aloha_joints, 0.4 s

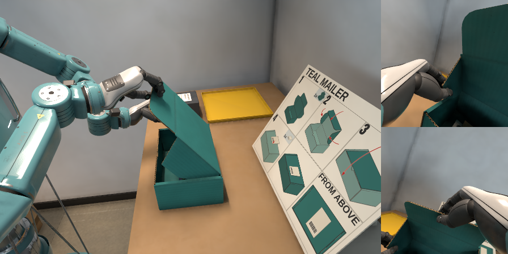R joints 45 29 -64 122 -21 -60 91, 516 -6 272, 60 50 -62, 75 -9 66, 0, tips 15 39 125, 21 53 126, 4 53 125. L joints 47 28 -87 96 -38 -82 161, 559 116 126, 83 -36 -43, -51 -80 -33, 0, tips 16 -38 124, 20 -54 125, 5 -49 123. Torso joints 354. Base. Camera 516 -589 512, 11 85 -52, 98 -19 -9
[0.827, 0.489, -1.512, 1.681, -0.663, -1.434, 2.809, 0.00, 0.016, -0.038, 0.124, 0.020, -0.054, 0.125, 0.005, -0.049, 0.123, 0.785, 0.508, -1.120, 2.131, -0.371, -1.050, 1.592, 0.00, 0.015, 0.039, 0.125, 0.021, 0.053, 0.126, 0.004, 0.053, 0.125, 0.354, 0.000, 0.000, 0.000]

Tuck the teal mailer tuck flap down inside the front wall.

[0.829, 0.488, -1.514, 1.678, -0.659, -1.430, 2.802, 0.00, 0.010, -0.050, 0.120, 0.020, -0.043, 0.120, 0.005, -0.048, 0.123, 0.737, 0.508, -1.131, 2.123, -0.501, -1.011, 1.620, 0.00, 0.019, 0.069, 0.110, 0.019, 0.034, 0.116, 0.005, 0.043, 0.120, 0.354, 0.000, 0.000, 0.000]
